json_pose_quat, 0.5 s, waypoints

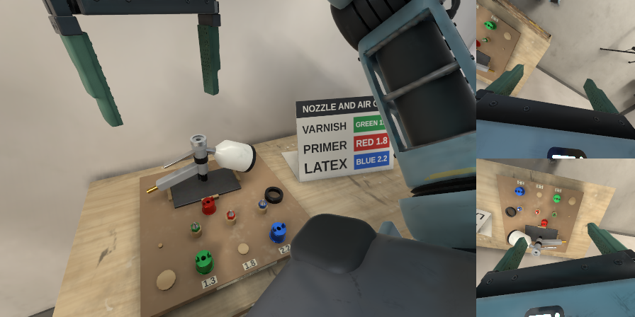R 402 -159 382, 0 0 -100, 0 100 0, 110. L 390 186 419, 0 0 -100, 0 100 0, 110. Base. Head -45 38. Camera 196 -62 458, 56 -56 -61, -71 -70 0
{"right": {"position": [0.402, -0.159, 0.382], "rotation": [0.000, 0.000, 1.000, 0.000], "gripper": 0.110}, "left": {"position": [0.390, 0.186, 0.419], "rotation": [0.000, 0.000, 1.000, 0.000], "gripper": 0.110}, "base": [0.000, 0.000, 0.000], "head": [-0.790, 0.655]}

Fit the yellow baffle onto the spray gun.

{"right": {"position": [0.412, -0.167, 0.380], "gripper": 0.107}, "head": [-0.794, 0.655]}
